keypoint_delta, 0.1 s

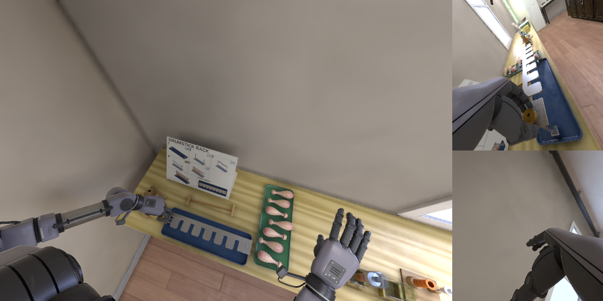R 296 524 79, 53 45 71, 25 -89 38, 96, tips 15 -12 123, 26 105 124, 5 106 125, -16 106 122, -40 102 103. L -306 848 184, -1 100 -1, -100 -1 2, 31, tips 15 -24 124, 23 -70 126, 5 -70 125, -12 -42 60, -27 -39 55. Base. Camera 1043, 0 84 54, 100 0 0

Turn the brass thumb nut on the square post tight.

R500500500501500499501500499i500500500r500500500 L500500498500501485504499519t500500500i500501500m500500500r500501505l500501504 B500500500
